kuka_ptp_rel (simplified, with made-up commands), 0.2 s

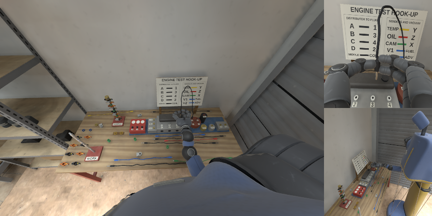R joints -25 4 0 130 21 -27 88, 615 -366 293, 93 -30 -21, -31 -95 0, 5, tips 0 -16 157, 15 10 159, -15 13 159. Torso joints 903. Base. Camera 125 -30 988, 62 -21 -75, -33 -94 0

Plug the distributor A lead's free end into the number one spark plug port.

PTP_REL {A1 -0.08, A2 -2.69, A3 -5.16, A4 -2.73, A5 3.85, A6 5.14, A7 -3.57}
GRIP(0.0)
